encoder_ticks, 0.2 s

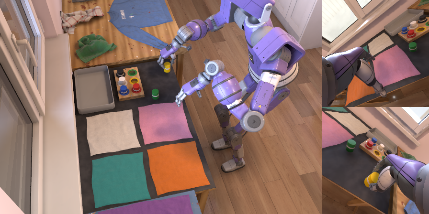R joints 20 41 -11 128 22 -78 32, 423 -242 64, 0 0 -100, 100 0 0, 32, tips 15 23 124, 24 70 125, 6 71 125, -10 41 58. L joints 62 42 -44 137 31 -105 60, 427 130 181, 0 0 -100, -100 0 0, 96, tips 15 12 123, 21 -106 124, 4 -106 125, -12 -107 122. Torso joints 454. Base. Camera 840 1077 1392, -17 -60 -78, -96 28 -1
2281,2512,1926,3505,2303,1163,2409,32,15,23,124,24,70,125,6,71,125,-10,41,58,2753,2521,1547,3610,2400,859,2734,96,15,12,123,21,-106,124,4,-106,125,-12,-107,122,454,0,0,2048

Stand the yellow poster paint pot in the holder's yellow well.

2363,2505,1911,3486,2333,1110,2401,18,15,29,123,24,68,124,6,67,124,-10,43,57,2753,2521,1547,3609,2400,860,2733,96,15,12,123,21,-106,124,4,-106,125,-12,-107,122,454,0,0,2048
